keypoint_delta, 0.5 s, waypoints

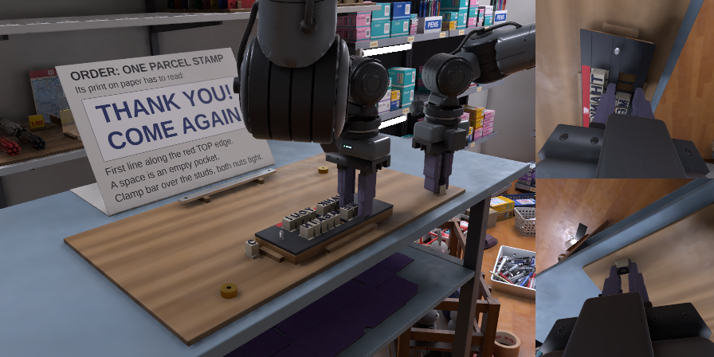R 317 348 898, 0 100 0, -90 0 -44, 15. L 139 332 766, 0 100 0, 68 0 -74, 28. Base. Camera 1177, -1 34 94, 100 3 0

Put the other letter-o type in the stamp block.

R500477500487500494514500508 L493478496502500497497500504
